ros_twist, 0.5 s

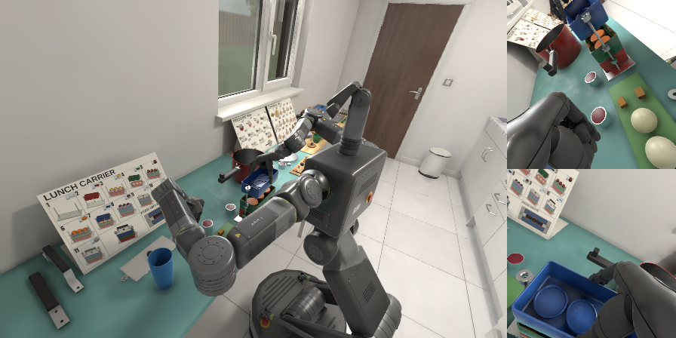R 330 76 203, -4 23 -97, 97 25 2, 87, tips 15 -7 124, 24 97 127, 6 93 126, -10 43 56, -22 41 51. L 338 406 123, -1 0 -100, -34 94 0, 0, tips 21 -44 80, 18 -48 125, 6 -44 75, -10 -40 66, -22 -39 60. Base. Camera -247 738 764, 59 -63 -51, -69 -72 9

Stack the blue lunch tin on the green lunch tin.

right_twist: {linear: {x: 0.002, y: 0.000, z: -0.052}, angular: {x: 0.00, y: 0.00, z: 0.00}}
right_gripper: {position: 0.073}
right_thumb: {thumb_x: 0.000, thumb_y: 0.000, thumb_z: 0.000}
right_index: {index_x: 0.000, index_y: 0.000, index_z: 0.000}
right_middle: {middle_x: 0.000, middle_y: 0.000, middle_z: 0.000}
right_ring: {ring_x: 0.000, ring_y: 0.000, ring_z: 0.000}
right_little: {little_x: 0.000, little_y: 0.000, little_z: 0.000}
left_twist: {linear: {x: 0.000, y: 0.000, z: 0.000}, angular: {x: 0.00, y: 0.00, z: 0.00}}
left_gripper: {position: 0.000}
left_thumb: {thumb_x: 0.000, thumb_y: 0.000, thumb_z: 0.000}
left_index: {index_x: 0.000, index_y: 0.000, index_z: 0.000}
left_middle: {middle_x: 0.000, middle_y: 0.000, middle_z: 0.000}
left_ring: {ring_x: 0.000, ring_y: 0.000, ring_z: 0.000}
left_little: {little_x: 0.000, little_y: 0.000, little_z: 0.000}
cmd_vel: {linear: {x: 0.000, y: 0.000}, angular: {z: 0.000}}
